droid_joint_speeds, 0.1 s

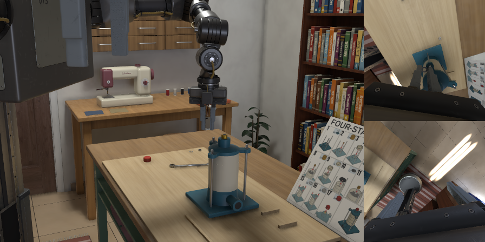R joints -19 135 28 111 -73 39 137, 425 -435 536, 0 0 -100, 0 -100 0, 110. L joints 97 48 -114 120 -71 -6 74, 436 317 240, 0 0 -100, 100 7 0, 15. Torso joints 932. Base. Camera 622 -880 579, -21 94 -26, 98 22 0

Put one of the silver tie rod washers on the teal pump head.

[-0.01, 0.00, 0.00, -0.01, 0.00, 0.00, -0.01, 0.00, 0.01, -0.09, 0.04, -0.17, -0.02, 0.09, 0.01, 0.87, 0.000, 0.000, 0.000, 0.00]
